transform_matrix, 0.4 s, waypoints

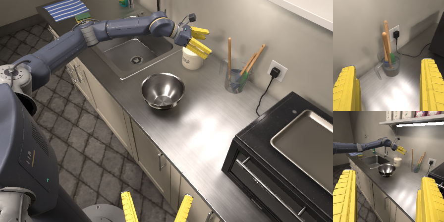R 386 -247 375, 33 94 -7, 94 -33 -9, 110. L 796 365 262, 86 -29 -42, -32 -95 -1, 110. Camera 348 -449 943, 18 60 -78, 95 -30 -1
right matrix: 0.104 0.940 0.326 0.386 0.037 -0.331 0.943 -0.247 0.994 -0.086 -0.069 0.375; gripper: 0.110
left matrix: 0.398 -0.320 0.860 0.796 -0.139 -0.947 -0.288 0.365 0.907 -0.005 -0.422 0.262; gripper: 0.110

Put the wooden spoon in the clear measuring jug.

left matrix: 0.458 -0.322 0.828 0.788 -0.160 -0.947 -0.280 0.368 0.874 -0.005 -0.486 0.268
